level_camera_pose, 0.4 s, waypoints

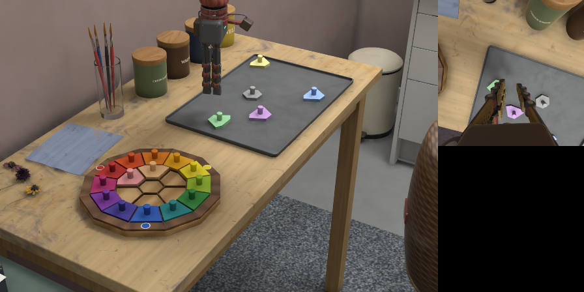R -17 782 1543, -1 100 0, 20 0 98, 27. Base. Camera 1721, 0 53 85, 100 0 0
R496695636499600500520500598027 B500500500

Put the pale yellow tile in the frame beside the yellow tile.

R512695671499600501490499600027
